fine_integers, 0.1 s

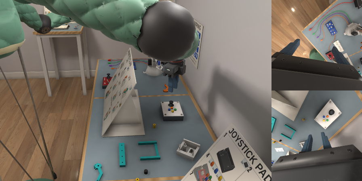R 608 -511 994, 1 0 -100, 98 18 1, 30. L 906 236 1119, 2 0 -100, 0 -100 -1, 110. Base. Camera -167 -1056 1503, 62 62 -49, 71 -70 0
60806,-51096,99406,20084,24073,57,3023,90552,23579,111918,-31365,37,-252,11000,0,0,0

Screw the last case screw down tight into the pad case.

59516,-51596,100113,19058,24997,-40,3023,90546,23557,111934,-31354,38,-249,11000,-4,-3,0
